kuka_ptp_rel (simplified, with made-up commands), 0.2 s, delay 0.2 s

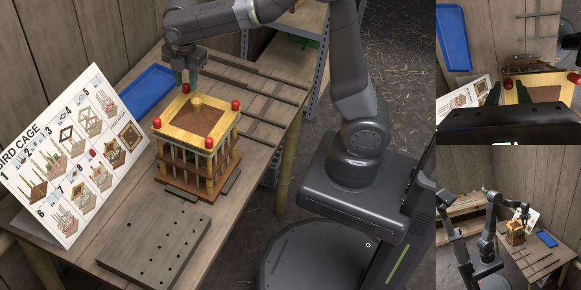R joints -17 28 83 0 69 -73, 536 74 212, 0 0 -100, -100 0 0, 33. Torso joints 466. Base. Camera 11 929 1081, 30 -60 -75, -89 -45 0

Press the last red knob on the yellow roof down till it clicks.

PTP_REL {A1 -0.09, A2 0.06, A3 -0.07, A4 0.01, A5 0.17, A6 0.09}
GRIP(0.3)
